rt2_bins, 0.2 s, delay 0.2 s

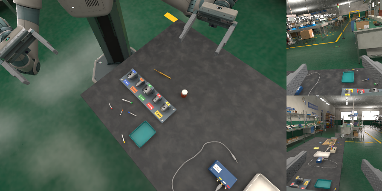R 574 -49 364, 65 76 -7, 75 -65 -14, 128. L 488 507 317, 82 -55 -14, -57 -82 -5, 128. Camera 891 339 793, -40 -7 -91, 1 100 -8

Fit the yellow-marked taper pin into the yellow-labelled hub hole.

0 128 128 128 128 128 128 0 151 104 112 156 126 124 0
